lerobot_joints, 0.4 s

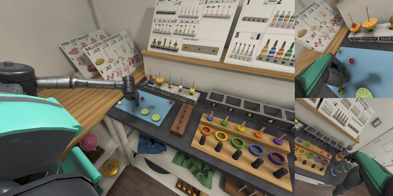R joints 71 56 -41 132 61 -103 58, 441 -177 281, 0 0 -100, 100 0 0, 96, tips 15 -12 123, 21 106 124, 4 106 125, -13 107 122, -28 104 102. L joints 89 86 -107 110 39 -65 103, 458 477 30, 6 -4 -100, -53 -85 0, 6, tips 15 -31 125, 16 -61 127, 6 -43 75, -10 -40 66, -22 -39 60. Torso joints 236. Base. Head 41 35. Camera 125 57 516, 53 53 -66, 65 -76 -9
{"right_j1.pos": 71.4, "right_j2.pos": 56.1, "right_j3.pos": -41.3, "right_j4.pos": 132.1, "right_j5.pos": 61.0, "right_j6.pos": -102.9, "right_j7.pos": 58.3, "right_grip.pos": 100, "right_thumb_x.pos": 14.9, "right_thumb_y.pos": -12.0, "right_thumb_z.pos": 123.1, "right_index_x.pos": 21.1, "right_index_y.pos": 105.6, "right_index_z.pos": 124.2, "right_middle_x.pos": 3.9, "right_middle_y.pos": 106.3, "right_middle_z.pos": 125.3, "right_ring_x.pos": -12.6, "right_ring_y.pos": 106.7, "right_ring_z.pos": 121.6, "right_little_x.pos": -28.2, "right_little_y.pos": 104.4, "right_little_z.pos": 102.2, "left_j1.pos": 89.0, "left_j2.pos": 85.9, "left_j3.pos": -106.6, "left_j4.pos": 110.0, "left_j5.pos": 39.2, "left_j6.pos": -64.6, "left_j7.pos": 103.1, "left_grip.pos": 6, "left_thumb_x.pos": 15.0, "left_thumb_y.pos": -31.3, "left_thumb_z.pos": 125.2, "left_index_x.pos": 15.6, "left_index_y.pos": -60.5, "left_index_z.pos": 126.8, "left_middle_x.pos": 6.4, "left_middle_y.pos": -43.3, "left_middle_z.pos": 74.5, "left_ring_x.pos": -10.1, "left_ring_y.pos": -40.1, "left_ring_z.pos": 66.4, "left_little_x.pos": -21.6, "left_little_y.pos": -39.3, "left_little_z.pos": 59.7, "t1.pos": 236.3, "forward.pos": 0.0, "left.pos": 0.0, "turn_left.pos": 0.0, "pan.pos": 40.8, "tilt.pos": 35.4}

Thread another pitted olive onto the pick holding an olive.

{"right_j1.pos": 71.4, "right_j2.pos": 56.1, "right_j3.pos": -41.3, "right_j4.pos": 132.1, "right_j5.pos": 61.1, "right_j6.pos": -102.9, "right_j7.pos": 58.3, "right_grip.pos": 100, "right_thumb_x.pos": 14.9, "right_thumb_y.pos": -12.0, "right_thumb_z.pos": 123.1, "right_index_x.pos": 21.1, "right_index_y.pos": 105.6, "right_index_z.pos": 124.2, "right_middle_x.pos": 3.9, "right_middle_y.pos": 106.3, "right_middle_z.pos": 125.3, "right_ring_x.pos": -12.6, "right_ring_y.pos": 106.7, "right_ring_z.pos": 121.6, "right_little_x.pos": -28.2, "right_little_y.pos": 104.3, "right_little_z.pos": 102.2, "left_j1.pos": 89.0, "left_j2.pos": 85.9, "left_j3.pos": -106.7, "left_j4.pos": 110.0, "left_j5.pos": 39.1, "left_j6.pos": -64.6, "left_j7.pos": 103.1, "left_grip.pos": 0, "left_thumb_x.pos": 15.1, "left_thumb_y.pos": -36.4, "left_thumb_z.pos": 123.0, "left_index_x.pos": 16.4, "left_index_y.pos": -55.8, "left_index_z.pos": 125.3, "left_middle_x.pos": 6.5, "left_middle_y.pos": -43.4, "left_middle_z.pos": 69.2, "left_ring_x.pos": -10.0, "left_ring_y.pos": -40.1, "left_ring_z.pos": 61.1, "left_little_x.pos": -20.5, "left_little_y.pos": -39.3, "left_little_z.pos": 56.5, "t1.pos": 236.2, "forward.pos": 0.0, "left.pos": 0.1, "turn_left.pos": 0.0, "pan.pos": 40.8, "tilt.pos": 35.4}
